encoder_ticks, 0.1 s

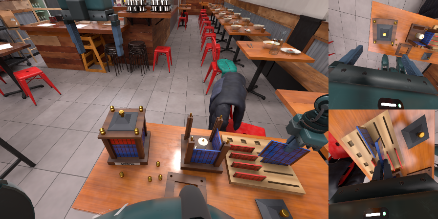R joints 94 66 -107 93 -90 76 -51, 465 -387 203, 1 0 -100, -98 19 -1, 5. L joints 138 40 -120 81 124 -99 34, 476 263 510, 0 0 -100, 0 -100 0, 110. Torso joints 464. Base. Camera 112 14 640, 74 13 -66, 17 -99 0
3112,2793,831,3109,1027,2913,1464,5,3620,2502,678,2970,3460,917,2437,110,464,0,0,2048

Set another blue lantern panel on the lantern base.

3144,2748,845,3144,1041,2952,1648,0,3620,2502,678,2969,3460,917,2436,110,464,0,0,2048
